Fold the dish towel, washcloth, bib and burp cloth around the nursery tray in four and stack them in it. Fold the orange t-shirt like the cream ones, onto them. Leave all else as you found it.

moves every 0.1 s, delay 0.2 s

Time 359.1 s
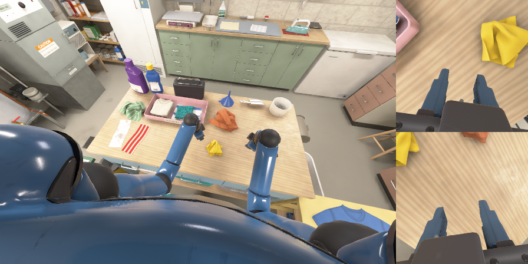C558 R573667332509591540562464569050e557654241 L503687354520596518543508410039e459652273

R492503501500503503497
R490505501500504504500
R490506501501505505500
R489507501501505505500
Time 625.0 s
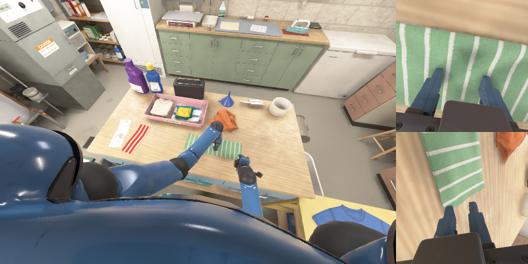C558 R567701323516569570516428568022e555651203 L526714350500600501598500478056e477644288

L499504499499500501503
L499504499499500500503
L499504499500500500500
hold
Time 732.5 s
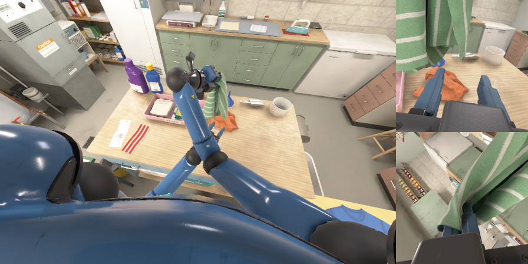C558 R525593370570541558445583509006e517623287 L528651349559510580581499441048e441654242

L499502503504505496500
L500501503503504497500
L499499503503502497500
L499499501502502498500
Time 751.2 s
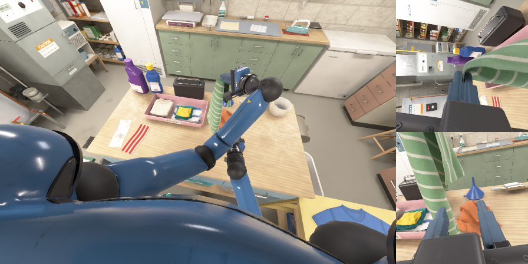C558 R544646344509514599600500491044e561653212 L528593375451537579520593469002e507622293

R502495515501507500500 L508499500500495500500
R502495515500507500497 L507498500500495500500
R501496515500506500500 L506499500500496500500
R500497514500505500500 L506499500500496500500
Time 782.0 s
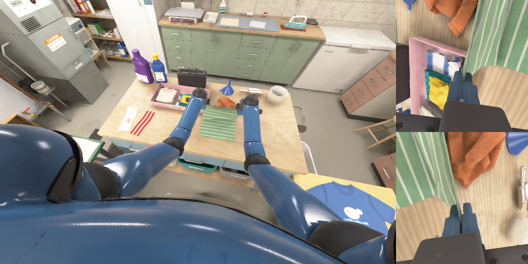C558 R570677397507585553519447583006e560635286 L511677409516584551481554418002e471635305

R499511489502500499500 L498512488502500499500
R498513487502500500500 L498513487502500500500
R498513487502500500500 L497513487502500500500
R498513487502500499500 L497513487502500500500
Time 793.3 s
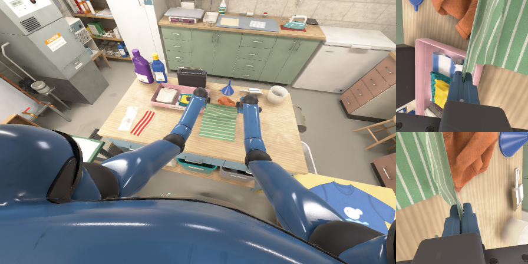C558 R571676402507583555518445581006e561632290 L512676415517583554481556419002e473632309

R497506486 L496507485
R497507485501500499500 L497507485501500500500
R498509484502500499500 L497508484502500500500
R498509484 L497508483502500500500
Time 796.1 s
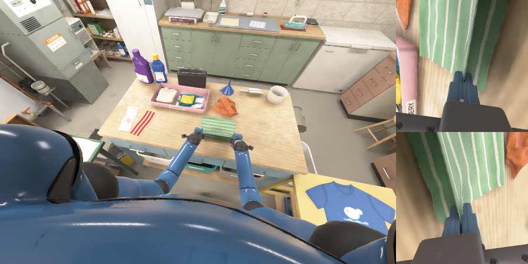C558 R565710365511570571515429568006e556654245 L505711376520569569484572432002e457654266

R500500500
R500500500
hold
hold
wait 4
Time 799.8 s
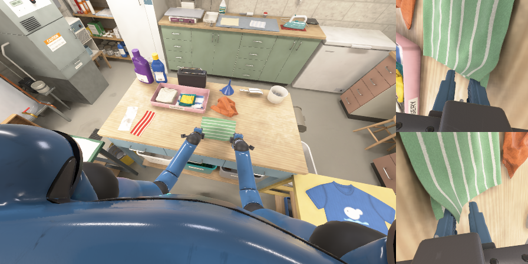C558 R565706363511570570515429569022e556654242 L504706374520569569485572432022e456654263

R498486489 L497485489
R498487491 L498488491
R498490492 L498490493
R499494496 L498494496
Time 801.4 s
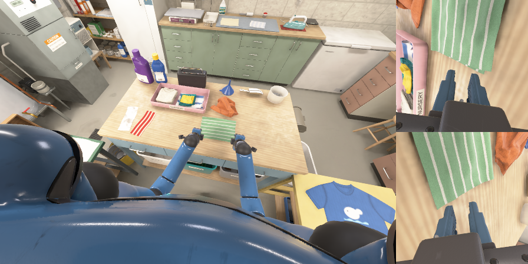C558 R564698357511570571515429568022e556655237 L502698368520569569485572432022e453655258

B526499500
R501502504500500500500 B530500500
R501501502 B533500500
B534499500
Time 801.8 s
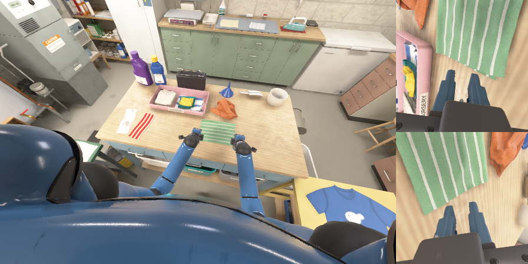C558 R564698357511570571515429568022e556655238 L502698368520569569485572433022e453655259

B533499500
B530500500
B526500500
B521499500
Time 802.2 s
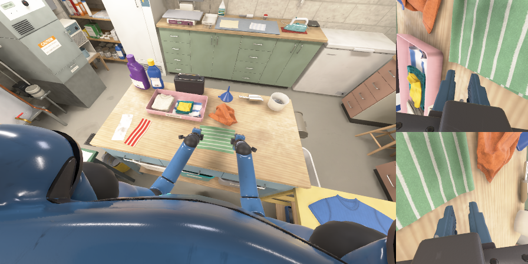C558 R564698357511570571515428568022e556655237 L502699368520569569485572432022e453655258

B515499501
B508500501
hold
hold
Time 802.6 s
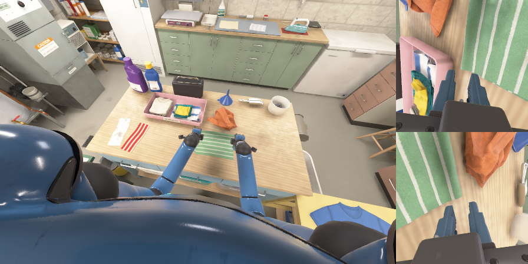C558 R564698357511570571515429568022e555655234 L502699368520569569485572432022e452655256

hold
hold
hold
hold
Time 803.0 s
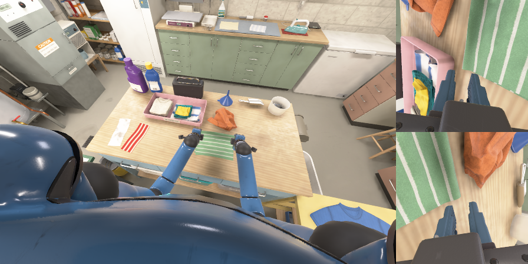C558 R564698358511570571515428568022e556655236 L502698368521569569485572433022e453655258

R501500502498505502500 L498498500498500497500
R501499502496511505504 L495494498497501495503
R501499503496513507500 L493493498497501494500
R501499503495515507507 L493493498496501493505
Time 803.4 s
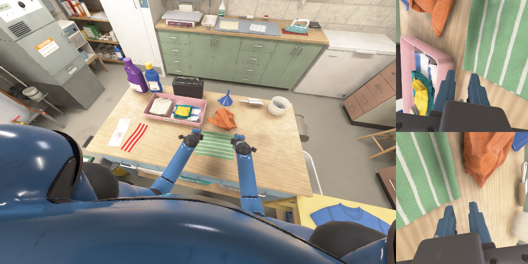C558 R564698358513571569521430569022e555655238 L501698368523570568487571431022e452655256

R501500504494515507500 L494493498495501493500
R501501505494515507503 L495493499496501493505
R501501504494515507500 L495493499496501493500
R500500503495515507503 L494494498496501492500
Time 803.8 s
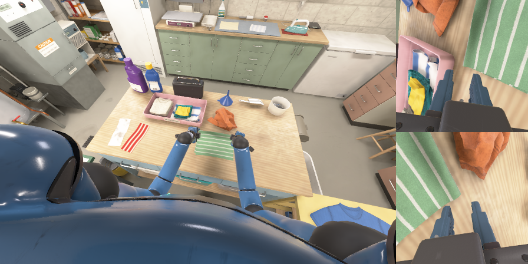C558 R565698359519578559543439566032e555654246 L499695367531571563493568427029e451655256

R500500504495516508500 L494493498496501492500
R500500504494516508500 L494492498496501493504
R499500504494515507500 L495493498495501493500
R499501504495515507505 L496494497495501492500
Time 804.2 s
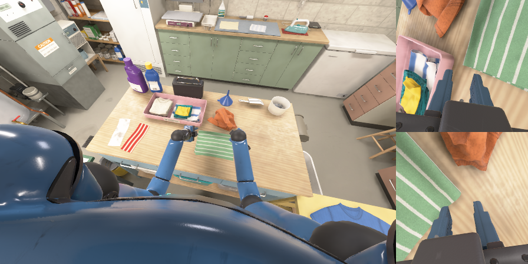C558 R565698361523586546568452556035e555652255 L496691366541571558500563423033e451655256

R499501504495515507500 L496493497496501492500
R499501504494515508500 L496493497496501493504
R499501504494515508500 L496494497496502493500
R499501504495515507504 L496494497495501492500
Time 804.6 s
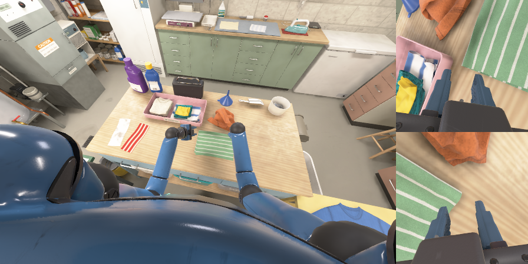C558 R564699363522591535582463544040e554648264 L494689365550569553505558419037e451655256

R498502505495515507500 L497494496495501491500
R497504505494515507500 L498494496495501491505
R497505504494515508500 L498494496495501491500
R497505505495515508503 L498494495495502491500
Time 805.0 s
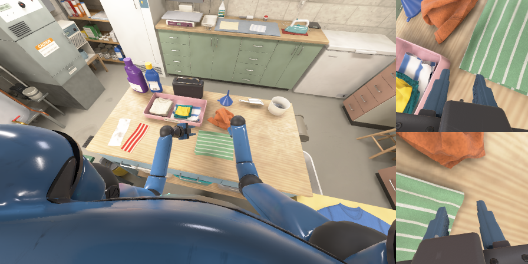C558 R564700365518596522594476525044e555644274 L493686364559566547511551415042e450655257

R497506505495515507500 L498494495494502491500
R497506505495515507500 L498494495494501490505
R496507505495515508500 L498493494494501489500
R496507505495515507503 L498493493493502489503
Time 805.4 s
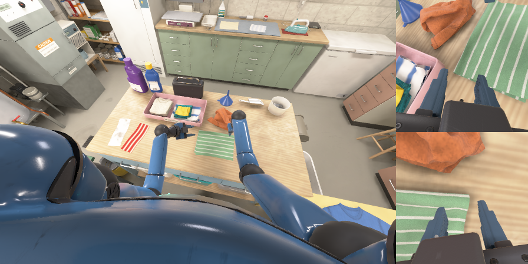C558 R562703367511599510599489504047e556638283 L492683362569560540515542410047e450655258

R497506505495513506500 L498493493493502488500
R497506504496510505500 L498493492493502488500
R498507502498506503500 L499493492493502488500
R500508500 L499494493494502489505
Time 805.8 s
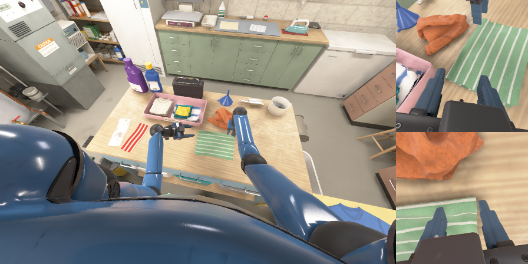C558 R561706370502600501599498483050e557631291 L491680358580550532520529406050e449655260

R500508500 L498494492494502489500
R500510500 L498494492494501490500
R500511499 L499495493494501490500
R500510499 L499496494495502490504
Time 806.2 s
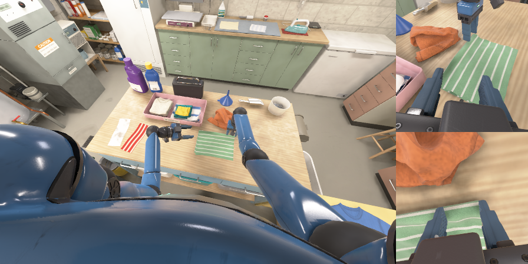C558 R560711370500600500598500480050e558629293 L490677355589537525521515403055e449655261

R500509500 L499496494495502492500
R500511499 L499497495495501493500
L500498496496501493500
R501503500 L500498496497501494500
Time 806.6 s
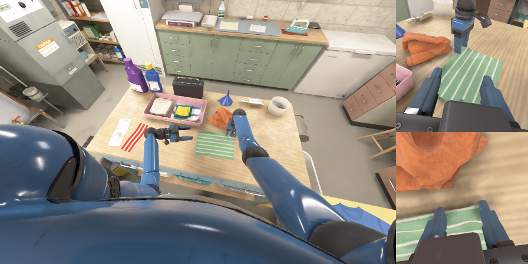C558 R560714370500600500598500480050e558628296 L490676352594527521521504402059e449655262

hold
L500500500499500499500
hold
L501500501
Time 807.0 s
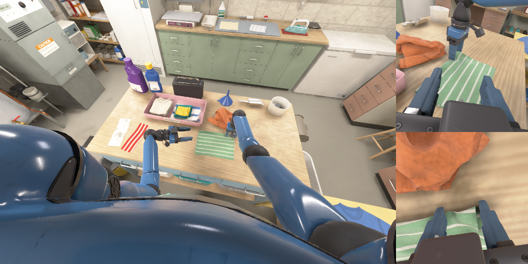C558 R560714370500600500598500480050e558627296 L490675351596522519520500402059e449655262

hold
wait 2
L501501501
hold
hold
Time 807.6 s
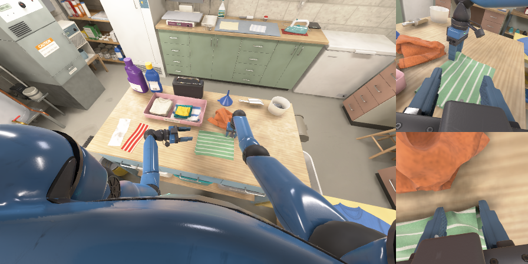C558 R560714370500600500598500480050e558627296 L490675351596522519520500402059e449655262

hold
R501502500500500500494
hold
hold
hold
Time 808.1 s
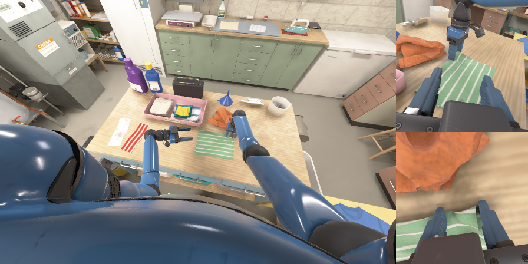C558 R560714370499600500598501480050e558627296 L490675351596522519520500402059e448655262

hold
hold
R500502499500500499495
hold
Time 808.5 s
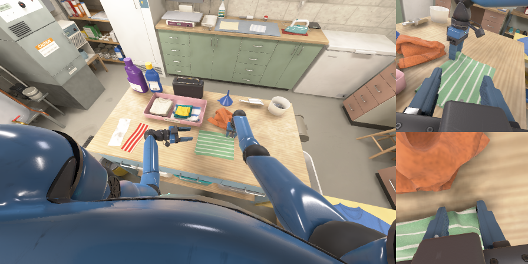C558 R560714370499600500598501480039e558627296 L490675351596522519520500402059e448655262

hold
hold
R501503499500500500494
hold
hold
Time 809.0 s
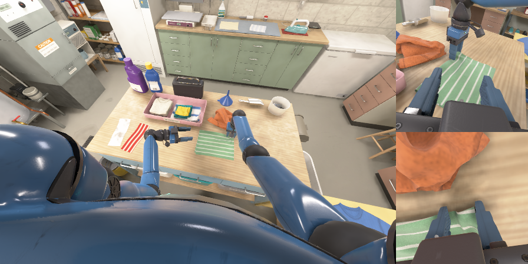C558 R560714370500600500598500480034e558627296 L490675351596522519520500402059e448655262

hold
R501502499500499499494
hold
hold
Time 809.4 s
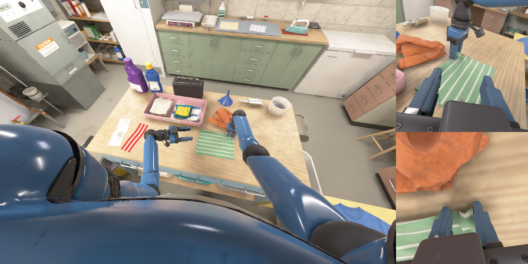C558 R560714370500600500598500480028e558628296 L490675351596522519520500402059e449655262

hold
R501503499500500500495
hold
hold
hold
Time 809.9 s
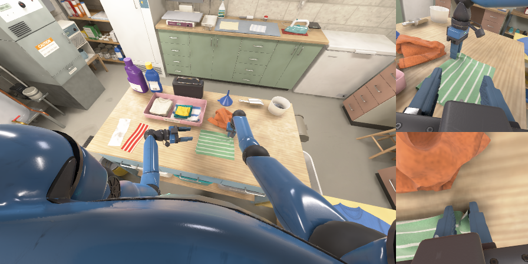C558 R560714370499600500598501480023e558628296 L490675351596522519520500402059e449655262

R501502499500500499494
hold
hold
hold
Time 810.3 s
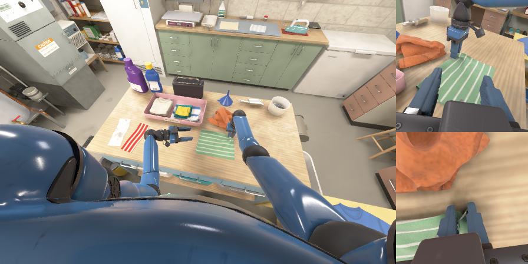C558 R560714370500600500598500480018e558628295 L490675351596522519520500402059e449655262

R501503499500500500494
hold
hold
hold
R501503499500500499494
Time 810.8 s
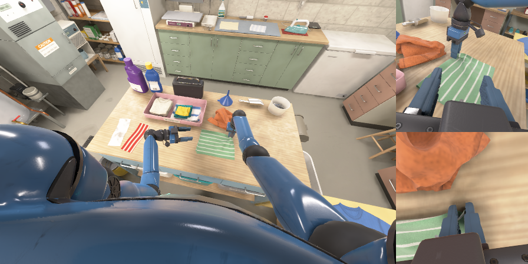C558 R560714370499600500598501480012e558628296 L490675351596522519520500402059e449655262

R501503499500500499494
hold
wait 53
R500496499500500502500
R500489498501500505500
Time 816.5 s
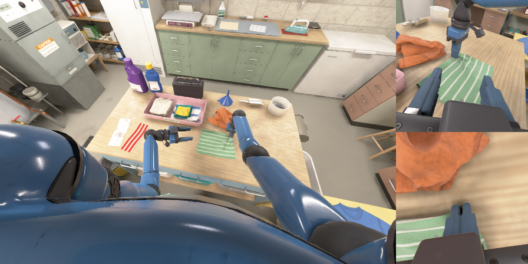C558 R560714370500600500598500480005e558628295 L490675351596522519520500402059e449655262

R500483498501500506500
R499480498501501507500
R498479498502501507500
R498480497502501507500
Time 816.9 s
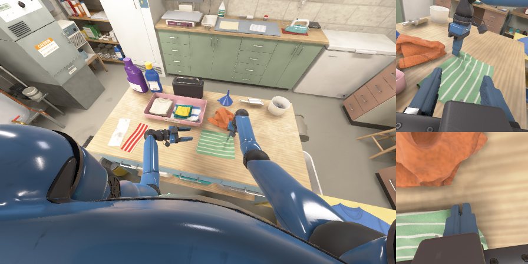C558 R560708369491600502597509479004e559632290 L490675351596522519520500402059e448655261

R497480498502501508500
R497480498502502508500
R498480497502504508500
R497480496502505508500
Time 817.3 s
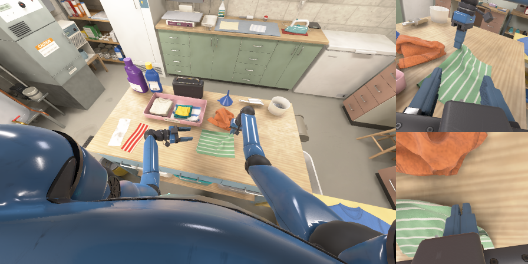C558 R559700369481598505596519478004e562636286 L490675351596522519520500402059e448655261

R496479496503506508500
R497479496503506508500
R497479495503507508500
R496480495503507508500
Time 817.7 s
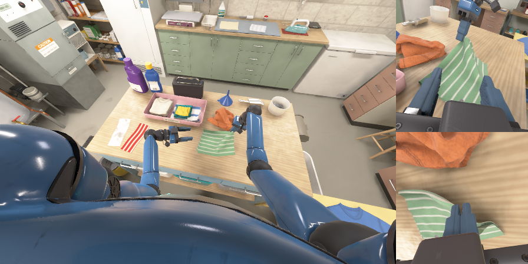C558 R557691367470595511590532471004e563639281 L490675351596522519520500402059e448655261

R496480496503506509500
R495479496503507509500
R495478495503507509500
R496478495503507509500
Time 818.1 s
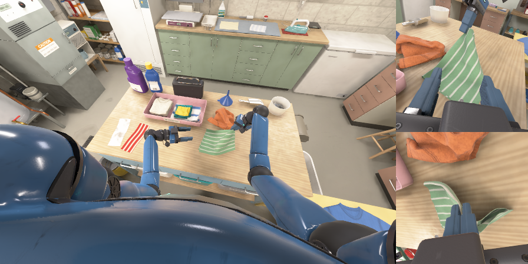C558 R555680365459589521581546463004e564642275 L490675351596522519520500402059e448655261

R496478496504508508500
R495479496505509507500
R496479497505510506500
R496479497504510506500
